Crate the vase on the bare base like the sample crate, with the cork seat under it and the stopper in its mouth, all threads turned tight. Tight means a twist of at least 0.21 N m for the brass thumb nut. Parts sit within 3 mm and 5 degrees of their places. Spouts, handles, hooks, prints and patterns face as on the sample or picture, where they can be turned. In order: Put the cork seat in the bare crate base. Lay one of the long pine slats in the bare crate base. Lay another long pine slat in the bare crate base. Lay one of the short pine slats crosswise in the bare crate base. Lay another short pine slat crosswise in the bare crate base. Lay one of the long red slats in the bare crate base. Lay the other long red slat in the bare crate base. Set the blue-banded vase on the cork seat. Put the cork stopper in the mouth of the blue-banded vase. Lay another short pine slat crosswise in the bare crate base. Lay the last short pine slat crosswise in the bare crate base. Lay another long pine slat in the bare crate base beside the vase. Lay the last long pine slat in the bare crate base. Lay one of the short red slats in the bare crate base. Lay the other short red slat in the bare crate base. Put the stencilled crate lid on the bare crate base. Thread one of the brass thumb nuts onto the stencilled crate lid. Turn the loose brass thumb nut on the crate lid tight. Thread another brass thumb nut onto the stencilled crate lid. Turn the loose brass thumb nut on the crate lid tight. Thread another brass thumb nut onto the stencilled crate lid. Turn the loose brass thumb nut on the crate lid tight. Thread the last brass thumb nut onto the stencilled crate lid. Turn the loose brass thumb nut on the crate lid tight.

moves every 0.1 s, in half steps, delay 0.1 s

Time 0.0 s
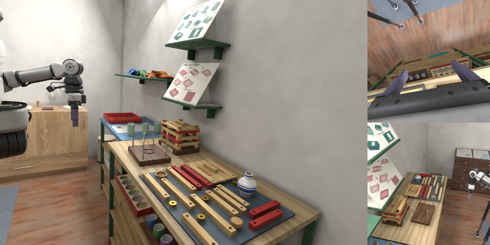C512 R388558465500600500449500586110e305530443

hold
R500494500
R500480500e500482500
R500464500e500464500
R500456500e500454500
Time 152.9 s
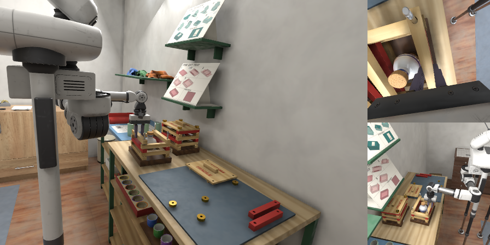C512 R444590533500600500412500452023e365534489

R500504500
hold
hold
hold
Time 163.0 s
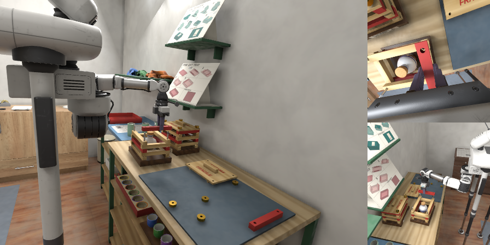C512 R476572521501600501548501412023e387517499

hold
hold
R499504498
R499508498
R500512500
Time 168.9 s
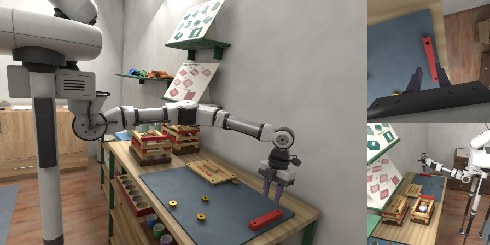C512 R591601411500600500555500416034e509536449

R502508499
hold
hold
R501510502
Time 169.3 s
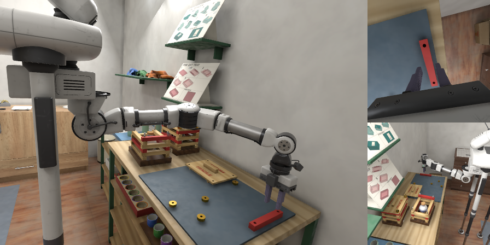C512 R592603411501600500555499416034e509537449

R501522502
R500538500
R500546500
R500548500
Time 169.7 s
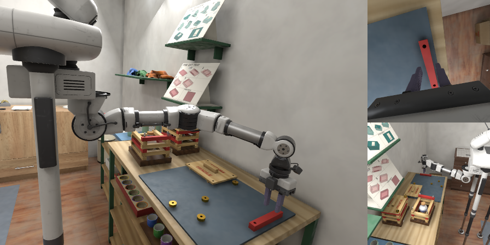C512 R592607411501600500555499416034e509539449

R501542502
R500532500
R500524500500500500480
R500514500
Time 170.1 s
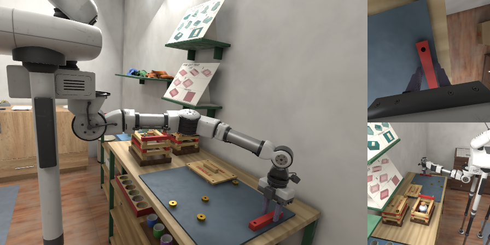C512 R592616411501600500555499416034e510543449

R500506500
hold
R500500500
hold
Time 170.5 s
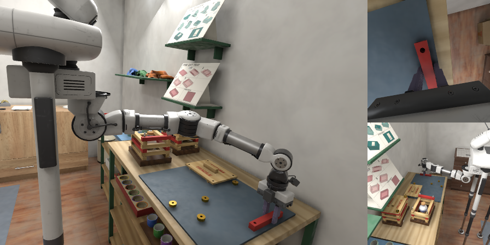C512 R592618411501600500555500416024e510544448

hold
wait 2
R498484501
R496466506
R480454524
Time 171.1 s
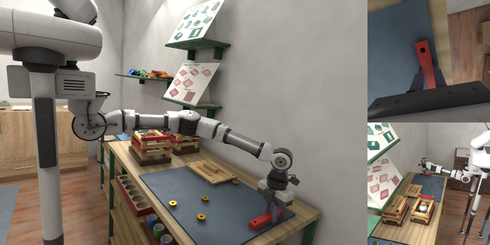C512 R592616411501600500555500416023e510544448

R459456545
R440460566
R429466577
R425468582498502501500
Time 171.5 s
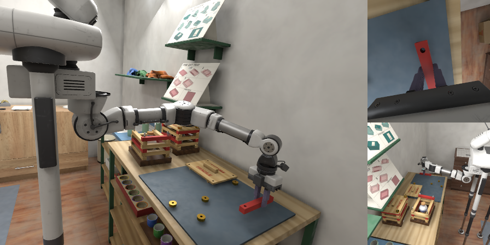C512 R582607422502600500555499416023e504536461

R423468582
R424468584
R425468583
R425468583501502502500
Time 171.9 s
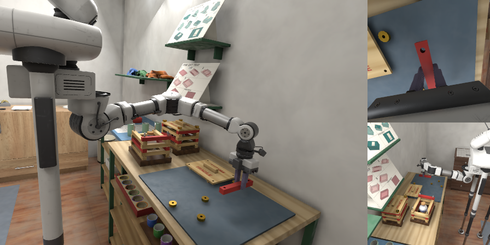C512 R567601439502600500554499416023e490529481

R424470584
R424470584
R425468582
R425468582e409484547
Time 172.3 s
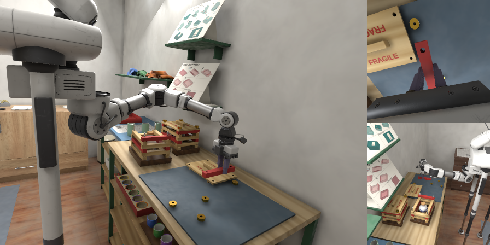C512 R549594458501600500553500415023e467521497

R425470582501502502500
R425470583
R427468583500502500500
R425470582
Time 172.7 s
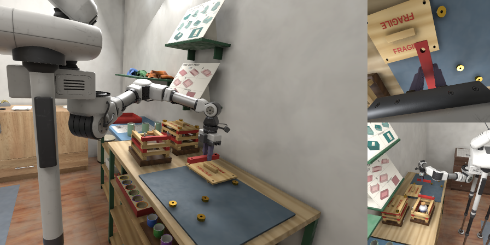C512 R535588473501600501552500415023e452519503

R425470583
R425470583
R426470581499502503500
R425470582
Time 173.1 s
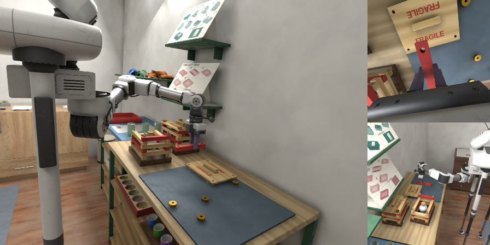C512 R520582490501600500552500415023e432516506

R425470583500502500500
R425468583
R425470582
R425472582
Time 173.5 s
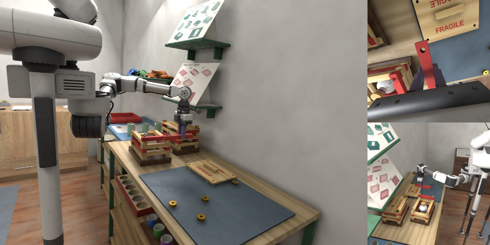C512 R504575508501600500551499414023e414515506

R425474583501502502500
R425478583
R424482584
R424488586
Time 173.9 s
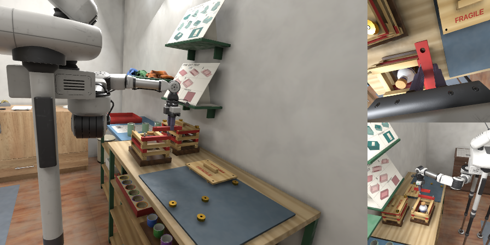C512 R486570527501600500550500413023e398515503

R424492586
R424494584500502500500
R422492585
R422492585
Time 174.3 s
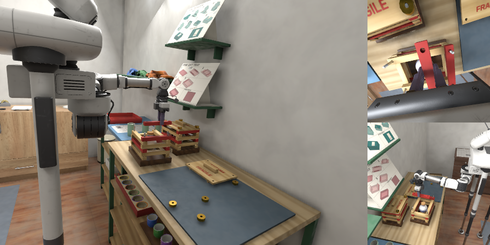C512 R472568543501600500549499413023e392517501

R424494584
R427502583503502501500
R433510576
R455522551
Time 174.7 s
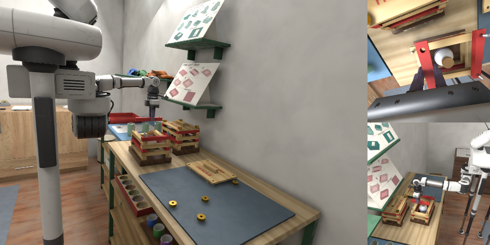C512 R456568560501600501548500412023e388519500

R476528526
R492520508
R499508503
hold
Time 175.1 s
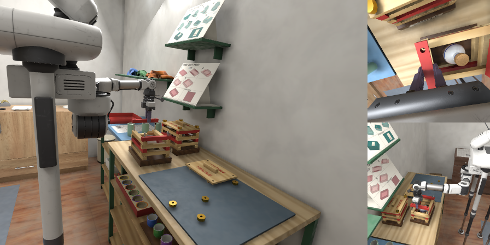C512 R451572565501600501548501412023e387522501

hold
R499502498
R499506498
R500512500
R500514500
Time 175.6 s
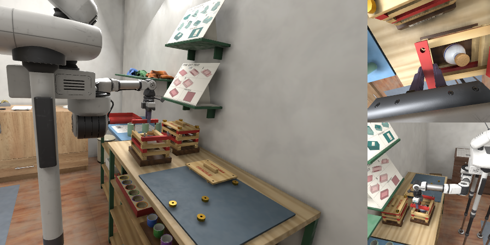C512 R451573565501600501548501412023e387522501

hold
R500502500
hold
hold
R500506500
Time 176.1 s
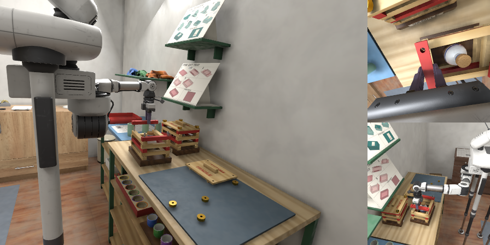C512 R451575565501600501548501412023e387523501

R500512500
R500520500
R500526500
R500534500
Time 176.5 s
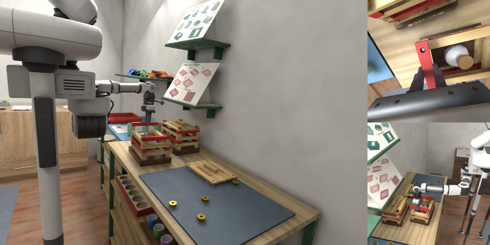C512 R451579565501600501548501412023e386525501

R500540500
R500532500
R500520500500500500511
R500508500
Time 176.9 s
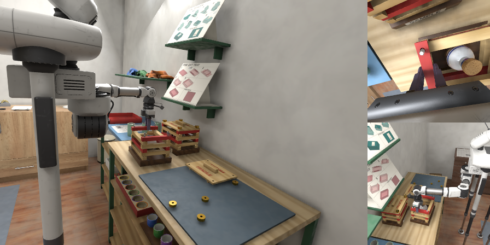C512 R451585565501600501548501412023e386528502

hold
hold
hold
hold
R500484500
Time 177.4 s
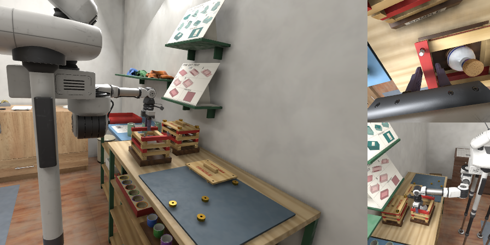C512 R451585565501600501548501412034e386528502

R502468499
R507450495500504500500
R517444488500508500504
R541458473500518500500
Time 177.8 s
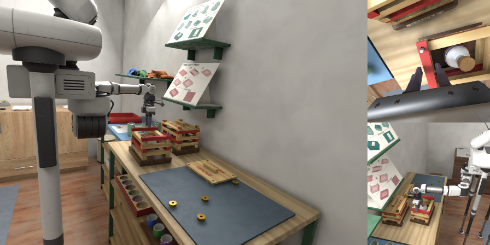C512 R452578565501600501547501412034e386525501

R562478457498528501500
R577490446498534501500
R582492444500536500500
R585494440500538500500
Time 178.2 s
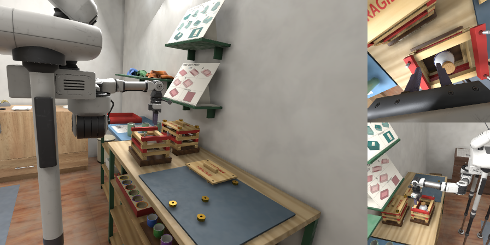C512 R468573554501600501525500403038e392522503

R585494440500538500500
R584494443500538500500
R580494445500536500500
R566496456500530500500
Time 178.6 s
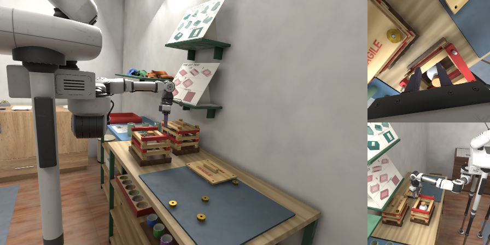C512 R483572544500600501501501400038e399521505

R549498467500522500500
R539502474499516498500
R540506471499518498500
R555516462500524500500
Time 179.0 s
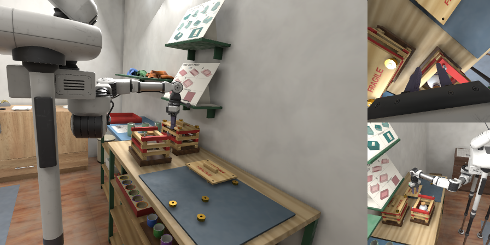C512 R494572536501600501485501401038e407521507

R572526451500532500500
R582532444500536500500
R584532443500538500500
R585532440500538500500
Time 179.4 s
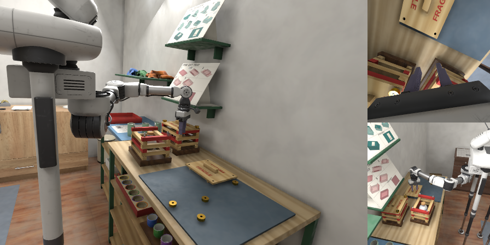C512 R509577526501600501463501407038e417523509

R585532440500538500500
R586532442500538500500
R586532442500538500500
R586532442499536498500
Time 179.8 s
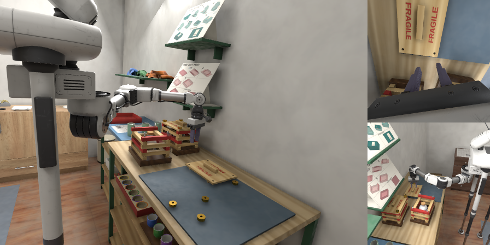C512 R529585512500600500436500423038e438528509

R583534441499536498500
R579542445500534500500
R570546451502532499500
R547546468502522499500
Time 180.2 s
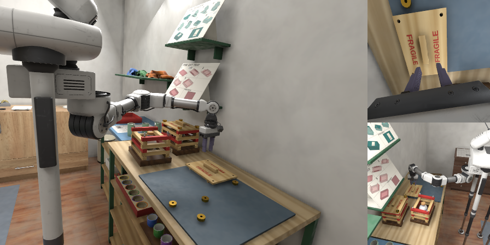C512 R543592502500600500421500439038e451532507

R522536486500510500500
R507520497
hold
hold
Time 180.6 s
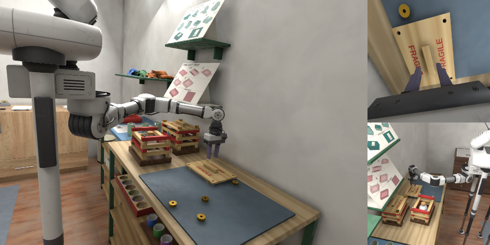C512 R548598499500600500417500445038e457536505

hold
R498510501
R498522501
R498538501
R500548500
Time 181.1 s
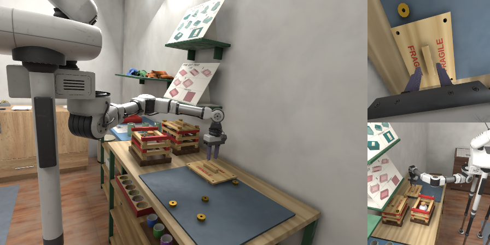C512 R548600499500600500417501445038e457537505

R500550500
R500542500
R500532500
R500522500499500498471
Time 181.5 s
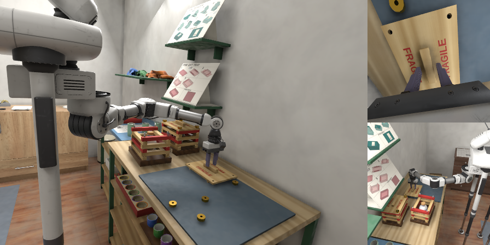C512 R548610499500600500417500445038e458542505

R500514500
R498508501
hold
hold
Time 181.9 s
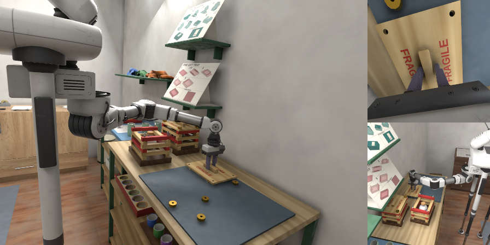C512 R548613499501600500417501445022e457544505

hold
hold
R500484500
R496462502e496486502
R480432509e477474508
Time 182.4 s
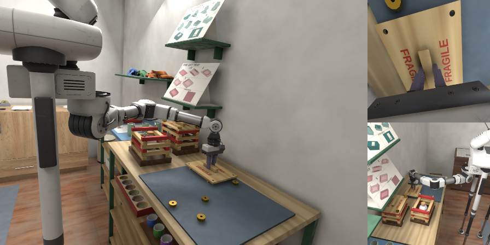C512 R548611499501600500417501445022e457543505

R462410519502502499500
R449400527
R444400527
R440402529
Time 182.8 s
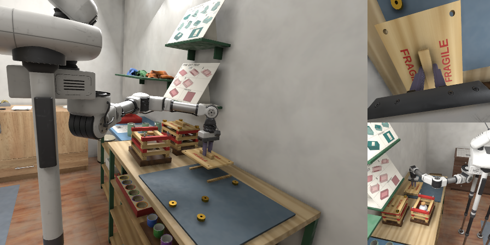C512 R540593503501600501416502446022e450536507

R440402529498502501500
R442406528
R448416525
R461438520
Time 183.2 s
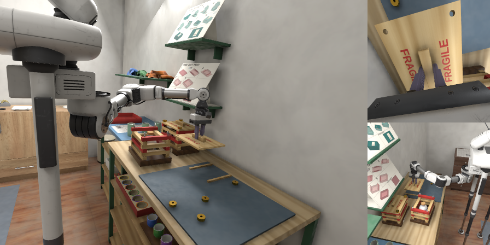C512 R526572509501600500416501446022e435524508

R470462516501502502500
R457480521
R437488530
R413490541500502500500
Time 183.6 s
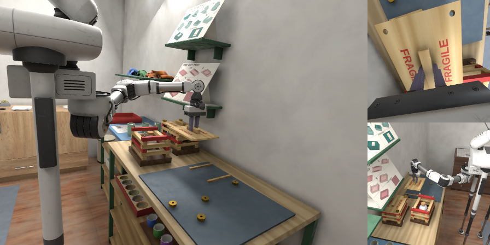C512 R519567513500600501415501447022e430521508

R400492546
R395494549500502500500
R395496549498502501500
R396496551498504501500
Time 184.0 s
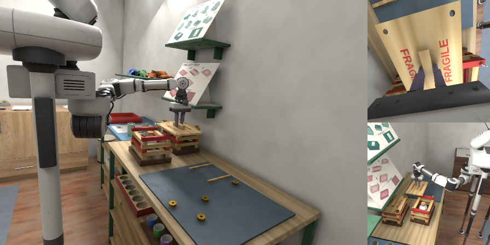C512 R498565523501600501414501449022e412522508

R396496551
R396494551500502500500
R397496548500502500500
R400504546500502500500
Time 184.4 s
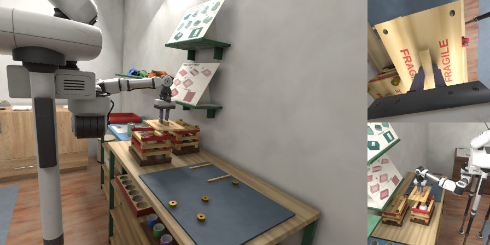C512 R476565533501600500413501451022e394524504

R409512542e440502472
R437522530501502502500e458488475
R468526516e478490486
R489520505e491498495
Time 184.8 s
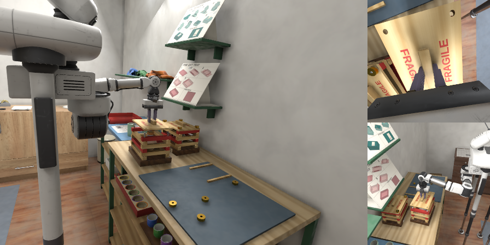C512 R460568541501600500412501452022e381524498

hold
hold
hold
R500502500
R500506500
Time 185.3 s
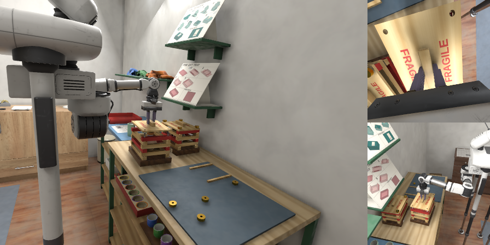C512 R460570541500600500412500452022e380524498

R500510500
R500512500
R500508500
R500502500499500498500
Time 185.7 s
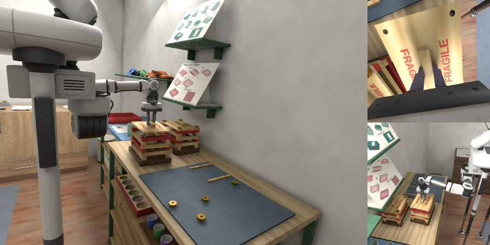C512 R460572541500600500412500452022e380525498

hold
hold
R500506500
R500512500
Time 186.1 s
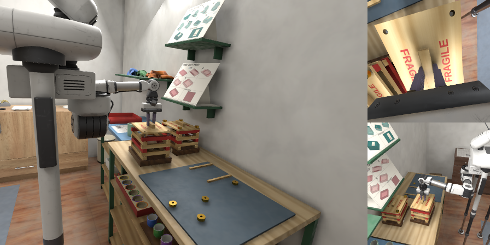C512 R460572541501600500412501452022e380526498

R499516498
R499516498
R500516500
R500516500500500500517
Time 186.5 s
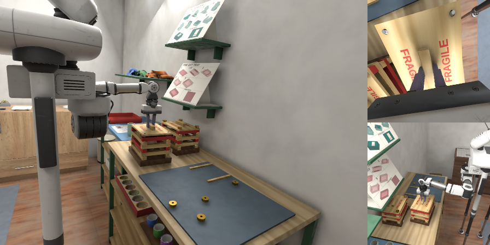C512 R459576541501600500412501452022e379527498

R500510500
hold
hold
hold
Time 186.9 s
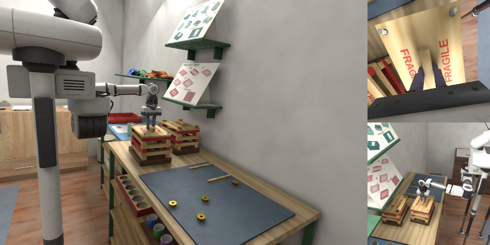C512 R459578541501600500412501452030e379528498

hold
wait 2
R502484499
R505468496500498500503
R514456483500494500500
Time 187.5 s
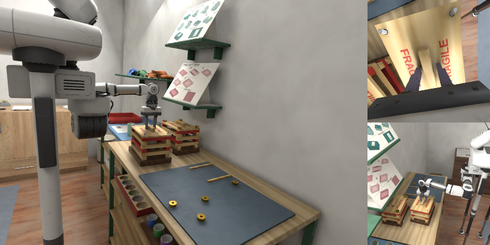C512 R460576541501600500412501452039e380527498

R522456471500492500500
R525472467500490500500
R524492470500490500500
R530506458500488500500
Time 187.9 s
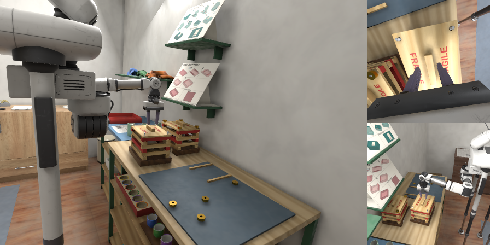C512 R463569536501600500415501447042e381523498

R540514443500484500500
R551520423500480500500
R555526412500476500500
R553528407500476500500
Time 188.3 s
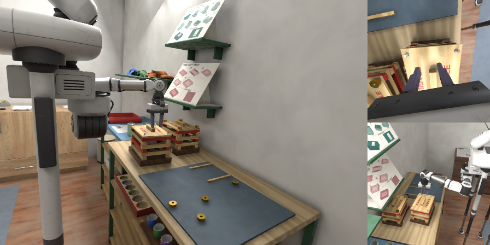C512 R471571525501600500421501438042e384522499

R551528403500476500500
R548528402498474501500
R544530402498474501500
R541530401499474498500
